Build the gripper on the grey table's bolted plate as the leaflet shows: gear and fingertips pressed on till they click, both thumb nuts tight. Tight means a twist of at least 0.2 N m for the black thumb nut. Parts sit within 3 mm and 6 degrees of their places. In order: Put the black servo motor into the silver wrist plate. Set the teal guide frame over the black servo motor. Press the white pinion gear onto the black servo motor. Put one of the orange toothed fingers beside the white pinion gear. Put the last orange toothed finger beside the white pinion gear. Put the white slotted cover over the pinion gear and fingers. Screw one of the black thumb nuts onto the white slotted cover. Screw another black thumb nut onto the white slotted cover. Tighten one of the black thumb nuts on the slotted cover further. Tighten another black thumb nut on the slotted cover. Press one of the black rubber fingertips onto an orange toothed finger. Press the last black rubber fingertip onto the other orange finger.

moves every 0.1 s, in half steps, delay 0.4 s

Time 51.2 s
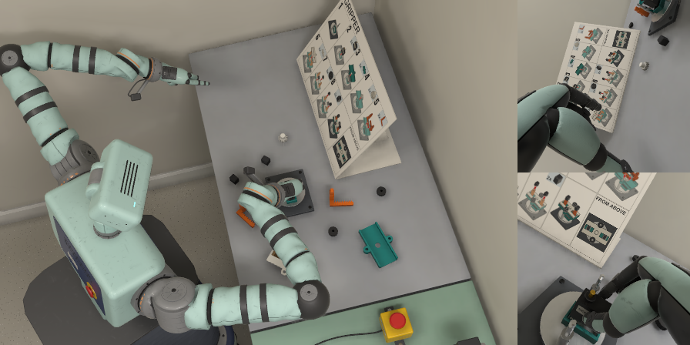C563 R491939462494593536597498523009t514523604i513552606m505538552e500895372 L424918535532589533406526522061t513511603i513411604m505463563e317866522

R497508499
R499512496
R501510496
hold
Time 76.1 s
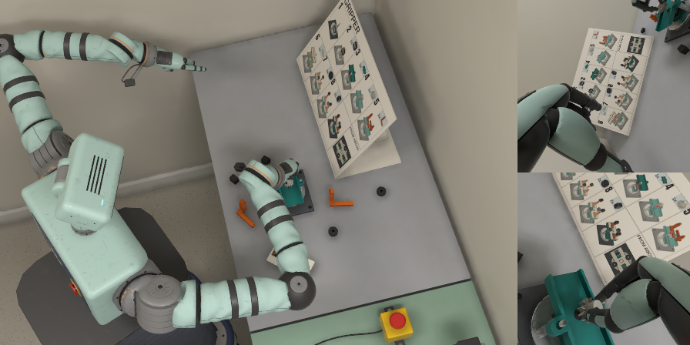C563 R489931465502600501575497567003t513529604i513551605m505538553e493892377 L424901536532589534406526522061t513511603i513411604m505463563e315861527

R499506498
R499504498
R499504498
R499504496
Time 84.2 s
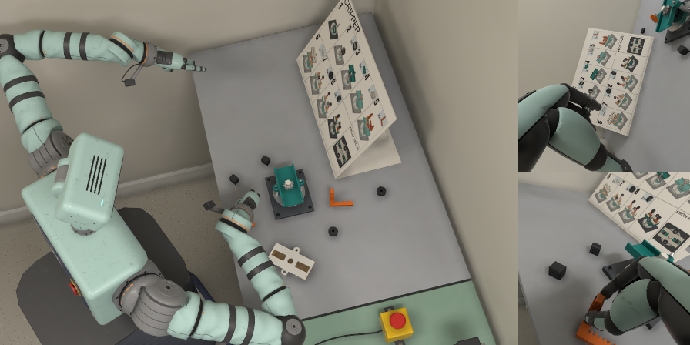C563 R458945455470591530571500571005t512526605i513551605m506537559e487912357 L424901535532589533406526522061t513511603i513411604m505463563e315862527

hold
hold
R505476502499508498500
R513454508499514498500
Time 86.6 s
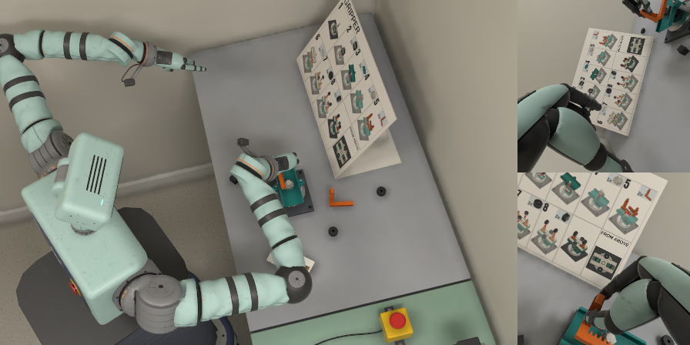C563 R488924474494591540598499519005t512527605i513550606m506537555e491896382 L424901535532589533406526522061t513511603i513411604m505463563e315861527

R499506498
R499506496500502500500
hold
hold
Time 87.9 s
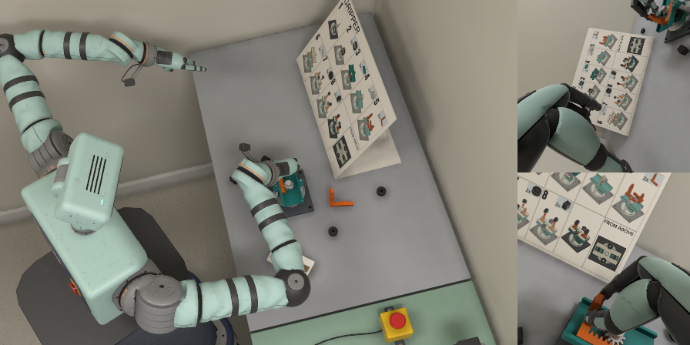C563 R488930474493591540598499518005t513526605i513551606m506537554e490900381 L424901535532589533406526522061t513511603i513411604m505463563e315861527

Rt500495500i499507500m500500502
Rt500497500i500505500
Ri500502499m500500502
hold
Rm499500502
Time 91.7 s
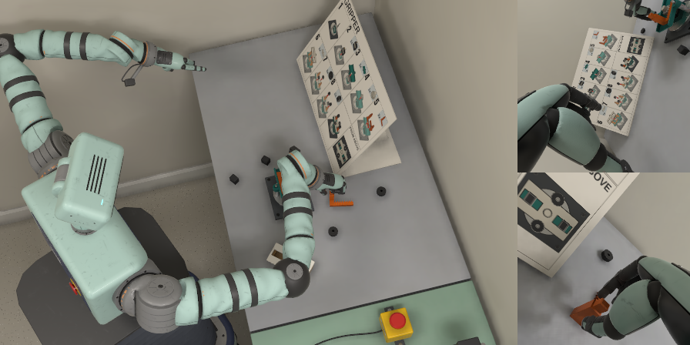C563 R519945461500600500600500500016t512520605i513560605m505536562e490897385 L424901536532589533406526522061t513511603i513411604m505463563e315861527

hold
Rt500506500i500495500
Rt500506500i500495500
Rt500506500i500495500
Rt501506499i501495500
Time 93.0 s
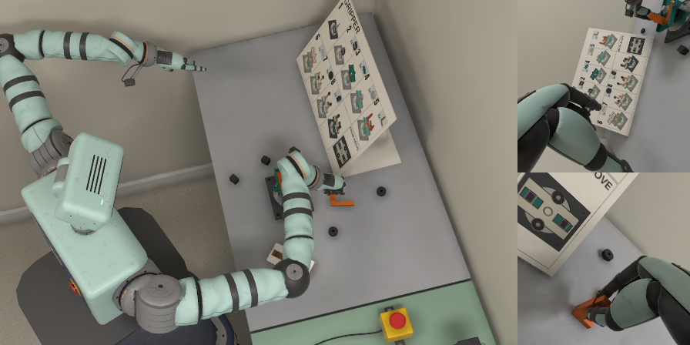C563 R519945461500600500600500500001t513531605i513551605m505537561e490897385 L424901535532589533406526522061t513511603i513411604m505463563e315861527

R499476498t500506498m500500497
hold
hold
hold
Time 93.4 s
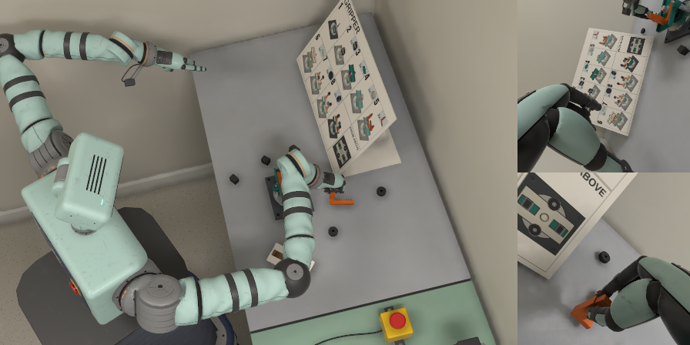C563 R519941461500600500600500500000t513531604i513551605m505537558e490896385 L424901535532589533406526522061t513511603i513411604m505463563e315861527

R497488497500492500500
R494478496500482500500
R492472494502472499500
R490468495502466499500
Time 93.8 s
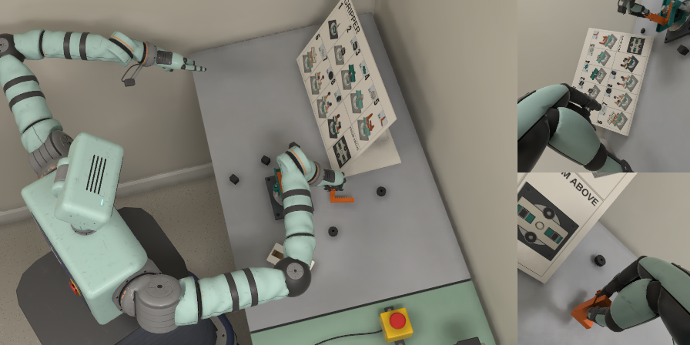C563 R519939461500600500600500500001t512531604i513551605m506537555e491894385 L424901535532589533406526522061t513511603i513411604m505463563e315861527

R487470494501464502500
R485474493501464502500
R483478493502464499500
R481478494502464499500
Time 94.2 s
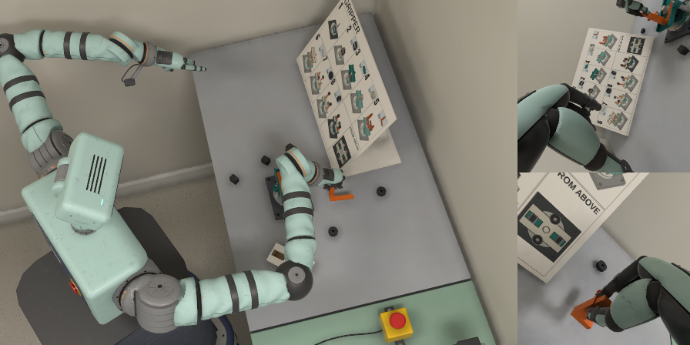C563 R518935461501600500599499513001t512531604i513551605m506537555e492893382 L424901536532589533406526522061t513511603i513411604m505463563e315861527

R481480494502464499500
R479482494502464499500
R478484493500464500500
R480484492500464500500
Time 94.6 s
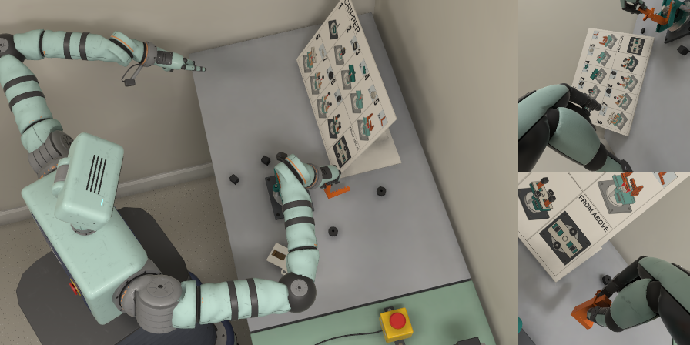C563 R515930460501600501592499540001t512531604i513551605m506537555e493892375 L424901535532589533406526522061t513511603i513411604m505463563e315861527

R478484493503464501500
R478486493503464501500
R479488494500464500500
R479488494500466500500
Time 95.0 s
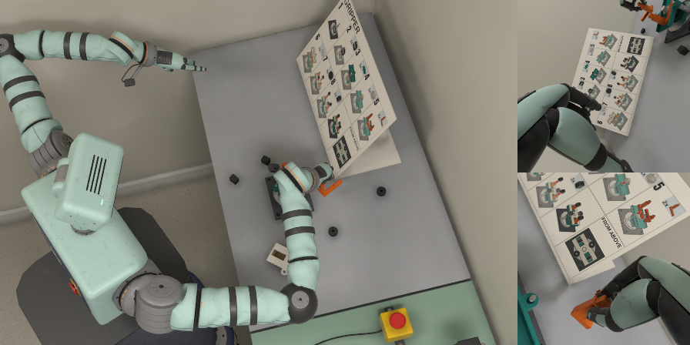C563 R510926459501600502577498564001t512531604i513551605m506537555e494891368 L424901535532589533406526522061t513511603i513411604m505463563e315861527

R477488493502464499500
R477490493502464499500
R478490493502464499500
R478492493502464499500
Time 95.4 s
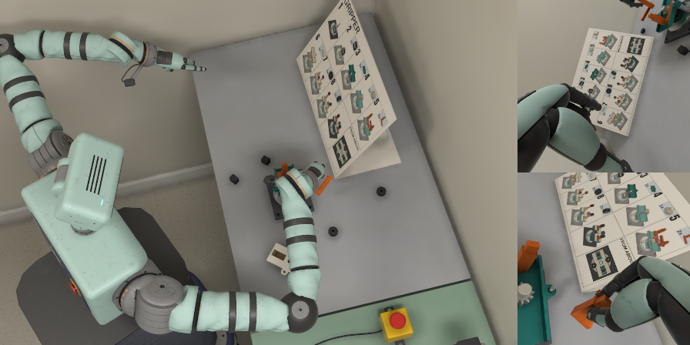C563 R506924458501600503556497583001t512531604i513551605m506537555e494891363 L424901535532589533406526522061t513511603i513411604m505463563e315861527

R478492493499464498500
R477494493499464498500
R477494493502464499500
R477496493502464499500
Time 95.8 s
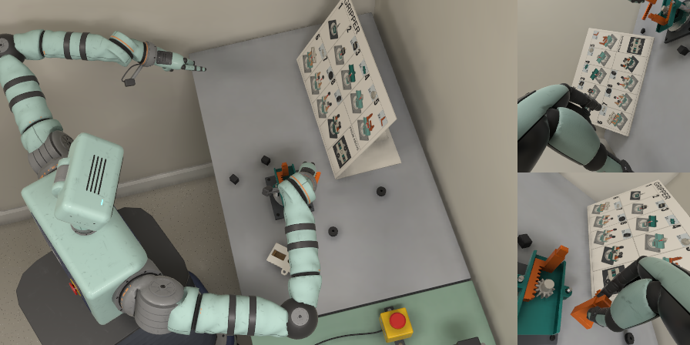C563 R501922457501600504531496595001t512531604i513551605m506537555e493891360 L424901535532589533406526522061t513511603i513411604m505463563e315861527

R479500494500466500500
R481504494500470500500
R487506494501478497500
R492506496501484497500
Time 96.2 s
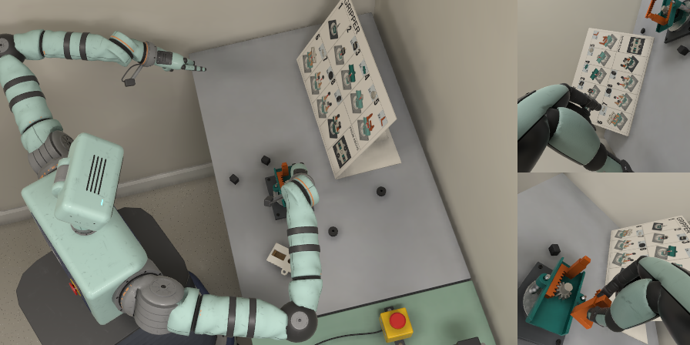C563 R496921456501600505503495600001t512531604i513551605m506537555e493892359 L424901535532589533406526522061t513511603i513411604m505463563e315861527

R495502498500492500500
hold
hold
R499500498500504500500
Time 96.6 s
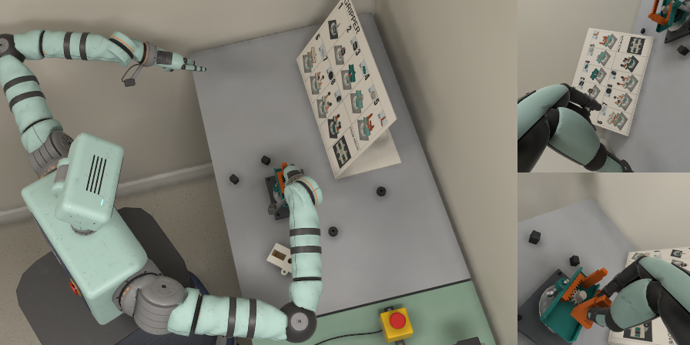C563 R492922455501600506481495598001t512531604i513551605m506537555e493894359 L424901535532589533406526522061t513511603i513411604m505463563e315861527

R499502498500506500500t502506498m500501499
R499508498
R499514498
R499512498
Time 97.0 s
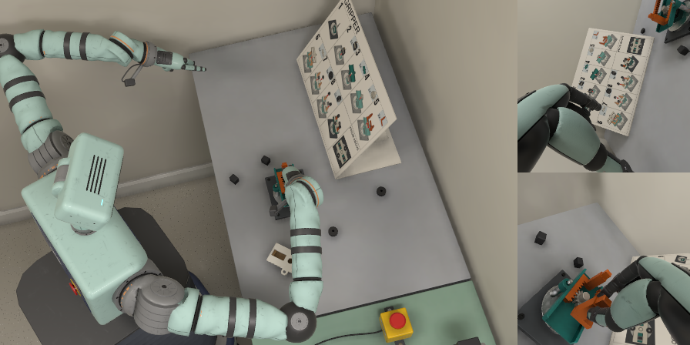C563 R492923455501600506477495597001t512531604i513551605m506537555e493895359 L424901535532589533406526522061t513511603i513411604m505463563e315861527

R497508499
R497506499
R499506498
R499506498
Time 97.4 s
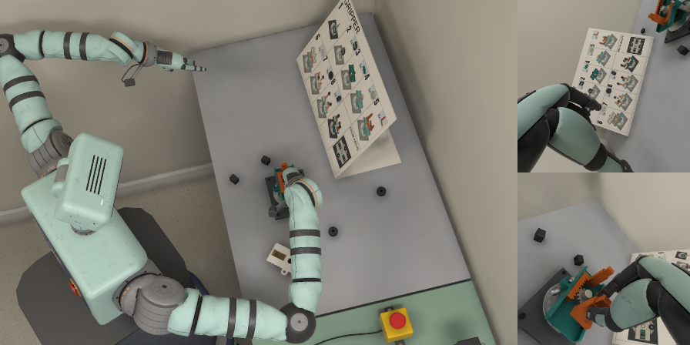C563 R492925455501600505480495598001t513531604i513551605m506538554e492896359 L424901535532589533406526522061t513511603i513411604m505463563e315861527

R499506498
hold
hold
R497498497
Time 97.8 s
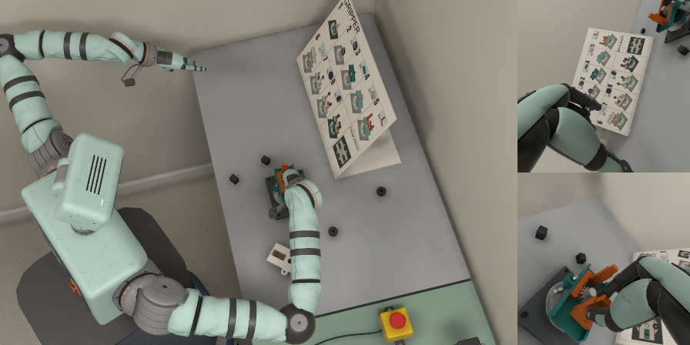C563 R492928455501600505480495598001t513531604i513551605m506538554e492897359 L424901535532589533406526522061t513511603i513411604m505463563e315861527

hold
hold
R499496498
Rt500507499i501493498
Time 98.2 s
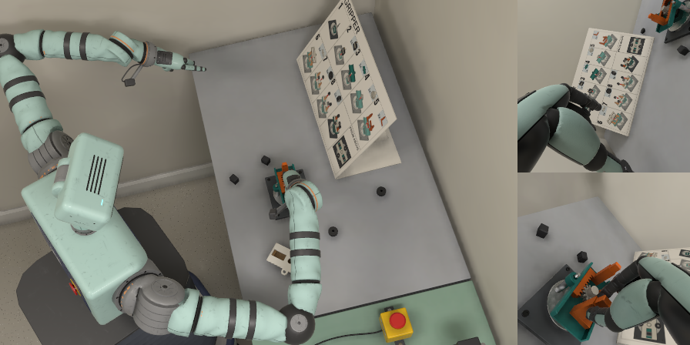C563 R492929455501600505480495598001t513530604i513551605m506538554e492898359 L424901535532589533406526522061t513511603i513411604m505463563e315861527

hold
hold
R500498500497496499500
R502500499497492499500
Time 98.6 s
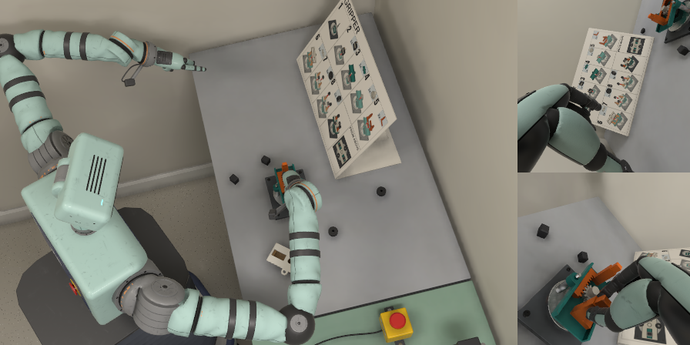C563 R492929455501600505480495598001t513530604i513551605m506538554e492898359 L424901535532589533406526522061t513511603i513411604m505463563e315861527

R502502499499494498500
R499504498t500506498i501494498
Rt500502499i500498499
Rt500499500i500501500
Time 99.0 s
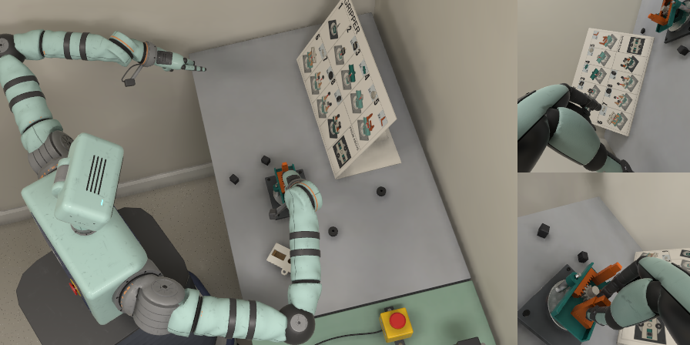C563 R492929455501600505478496598001t513531605i513551605m506538554e492898359 L424901535532589533406526522061t513511603i513411604m505463563e315861527

Rt500499500i500501500
Rt500498500i500502500
Rt500498500i500502500
Rt500495500i500504500
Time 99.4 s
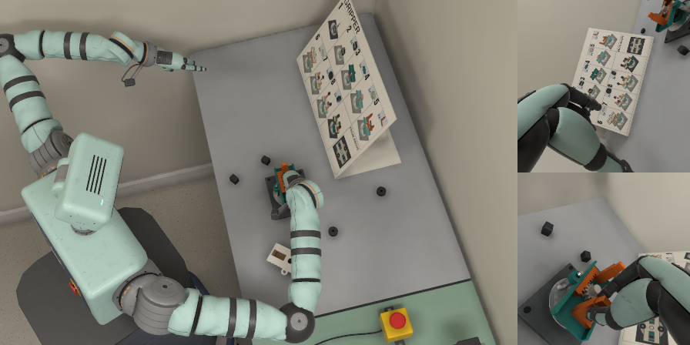C563 R492930455502600504476496597002t513530605i513551605m506538554e492898360 L424901535532589533406526522061t513511603i513411604m505463563e315861527

Rt500493500i500505500m500499504
Ri500502500m500500504
Rm500500505
Rm500500502
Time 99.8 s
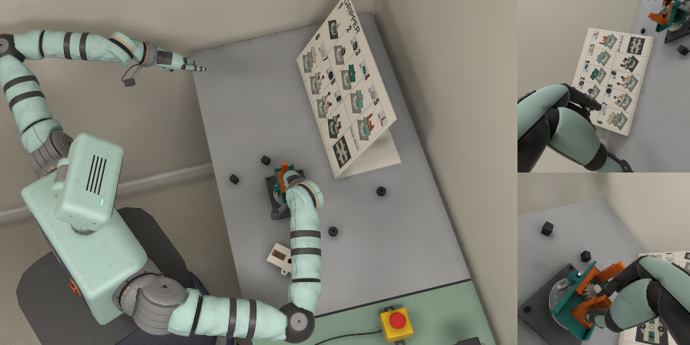C563 R492930455502600504476496597007t512527605i513555605m506538554e492898360 L424901535532589533406526522061t513511603i513411604m505463563e315861527

Rm500500502
Rt500500499m500500502
hold
Rm500500502
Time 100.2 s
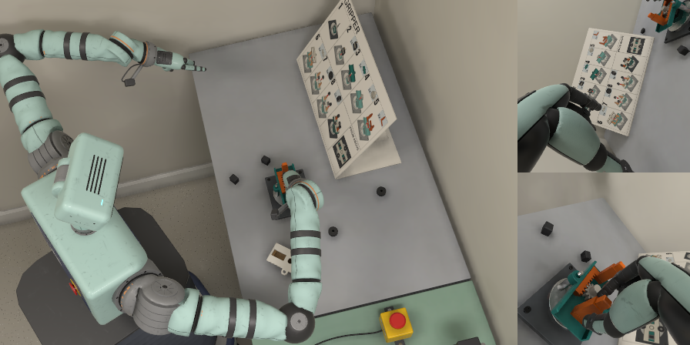C563 R492930455502600504476496597013t512522605i513557605m506537559e492898360 L424901535532589533406526522061t513511603i513411604m505463563e315861527

hold
R499486498
R499472498m500500501
R499464498
R499464496t500497500i499503500
R495474480500510500500t500492500i499508500
R492486458501522497500t500487500i500513500
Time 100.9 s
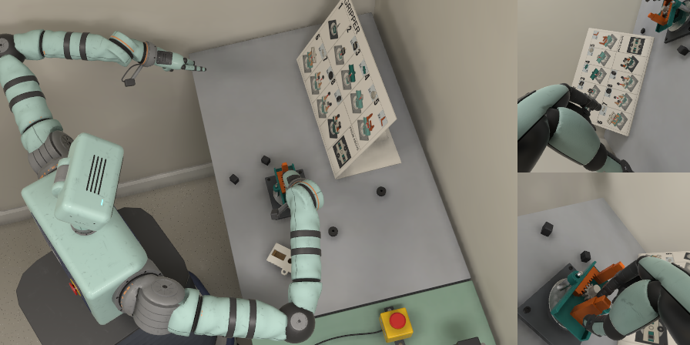C563 R492929455502600504476496597013t512522604i513557605m506537561e492898360 L424901535532589533406526522061t513511603i513411604m505463563e315861527

R489498443504528499500t500484500i500516500
R487508437504530499500t500483500i500516500
R489516436502532499500i500511500
R489520436501532502500
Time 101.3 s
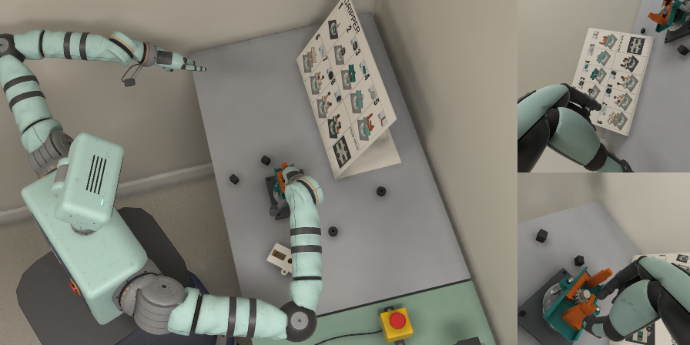C563 R492923454502600504479496598017t512519604i512560605m506537562e493894358 L424901536532589533406526522061t513511603i513411604m505463563e315861527

R489522438501532502500
R490526440499532503500
R490528440498532505500
R490532440496532506500
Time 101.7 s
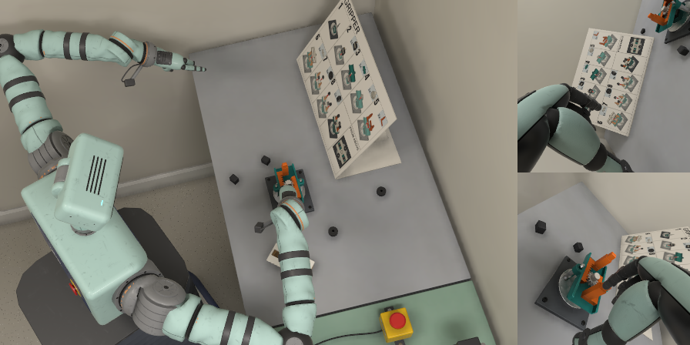C563 R490925441505600506502494600045t512500604i512579606m506537562e490891342 L424900535532589533406526522061t513511603i513411604m505463563e315861527

R491536448496528506500
R492538458496524506500
R495534472495520504500
R499530484497514503500
